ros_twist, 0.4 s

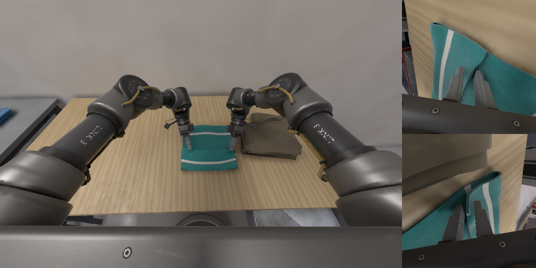R 497 -156 829, -66 19 -73, -74 -3 67, 18. L 506 60 828, -62 -23 -75, 77 3 -64, 18. Base. Head 0 52. Camera 126 0 1420, 62 0 -79, 0 -100 0

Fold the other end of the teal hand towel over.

right_twist: {linear: {x: 0.039, y: 0.002, z: 0.008}, angular: {x: 0.00, y: -0.25, z: 0.02}}
right_gripper: {position: 0.018}
left_twist: {linear: {x: 0.030, y: 0.002, z: 0.010}, angular: {x: 0.00, y: -0.21, z: 0.00}}
left_gripper: {position: 0.018}
cmd_vel: {linear: {x: 0.000, y: 0.000}, angular: {z: 0.000}}
head: {pan: 0.00, tilt: 0.00}
